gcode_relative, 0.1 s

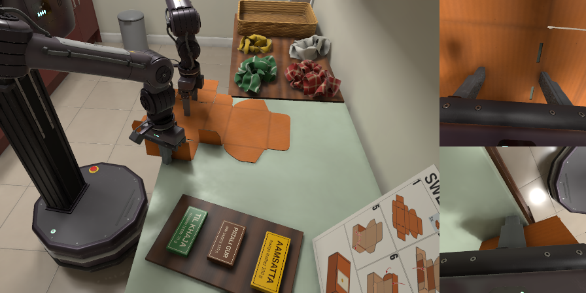R 501 -203 13, 0 0 -100, -95 31 0, 0. L 502 68 15, 0 0 -100, 2 100 0, 85. Base. Camera 753 -792 641, -12 72 -68, 98 18 1

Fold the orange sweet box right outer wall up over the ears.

T1 G91 G1 X0.0 Y0.0 Z0.0 A0.0 B0.0 C0.0 S0.3
